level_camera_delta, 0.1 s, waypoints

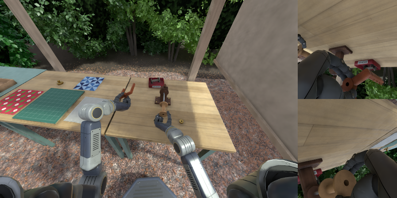R 92 512 368, 12 -1 99, -76 64 10, 47, tips 15 15 124, 24 77 125, 6 78 125, -10 42 56, -22 42 51. L -146 412 431, 13 0 99, -54 -84 7, 19, tips 14 -29 124, 23 -62 125, 7 -64 125, -10 -43 56, -22 -42 51. Base. Camera 637, 0 71 70, 100 0 0

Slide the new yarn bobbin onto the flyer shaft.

R500500507499503501486t502524495i498487498m500488497r501499501l500500500 L500500500500500500485t501486496i498507498m500509497r500500500l501501502 B500499500
